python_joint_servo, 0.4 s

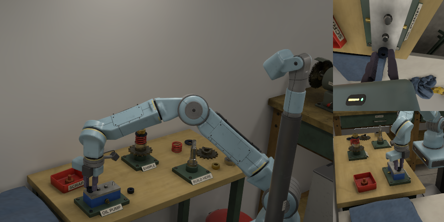R joints -33 47 28 71 -44 79 -72, 480 460 86, 0 1 -100, -93 -37 -1, 23. Torso joints 449. Base. Camera -824 1228 1029, 71 -58 -40, -61 -79 6
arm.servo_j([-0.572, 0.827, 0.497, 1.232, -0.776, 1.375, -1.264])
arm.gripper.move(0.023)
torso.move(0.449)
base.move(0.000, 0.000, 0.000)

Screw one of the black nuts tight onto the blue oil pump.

arm.servo_j([-0.682, 0.823, 0.313, 1.182, -0.632, 1.376, -0.473])
arm.gripper.move(0.000)
